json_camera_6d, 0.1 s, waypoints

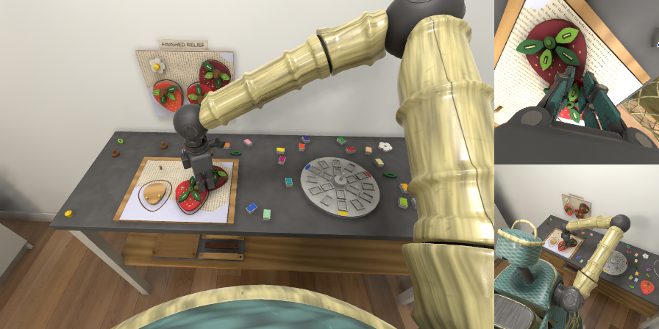R -133 56 721, 1 69 72, 37 67 -64, 18. Base. Head -8 46. Camera 611, 0 -70 -72
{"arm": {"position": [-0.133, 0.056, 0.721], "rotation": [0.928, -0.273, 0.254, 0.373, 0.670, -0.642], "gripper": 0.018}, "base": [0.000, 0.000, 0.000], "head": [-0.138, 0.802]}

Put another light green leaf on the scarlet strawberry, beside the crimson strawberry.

{"arm": {"position": [-0.133, 0.057, 0.722], "rotation": [0.928, -0.272, 0.255, 0.373, 0.666, -0.646], "gripper": 0.012}, "base": [0.000, 0.000, -0.001], "head": [-0.145, 0.802]}
